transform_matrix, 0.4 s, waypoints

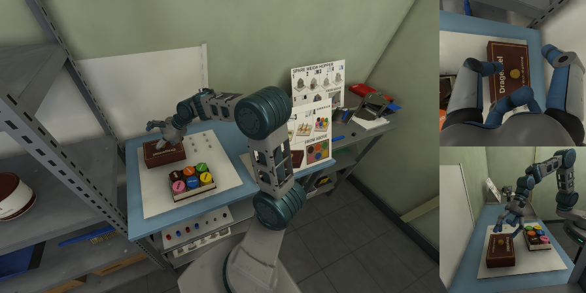R 643 73 130, 47 39 -79, 64 -77 0, 59, tips 0 -39 158, 83 0 158, 0 39 158, 24 0 98. Base. Camera 28 125 672, 62 -33 -71, -47 -88 1
matrix: 0.613 0.638 0.467 0.643 0.504 -0.770 0.391 0.073 0.609 -0.004 -0.793 0.130; gripper: 0.059; thumb: 0.000 -0.039 0.158; index: 0.083 0.000 0.158; middle: 0.000 0.039 0.158; ring: 0.024 0.000 0.098
base: 0.000 0.000 0.000

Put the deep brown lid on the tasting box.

matrix: 0.587 0.641 0.495 0.674 0.488 -0.768 0.415 0.080 0.646 -0.002 -0.763 0.124; index: 0.082 0.000 0.157; middle: 0.000 0.039 0.157; ring: 0.024 0.000 0.099
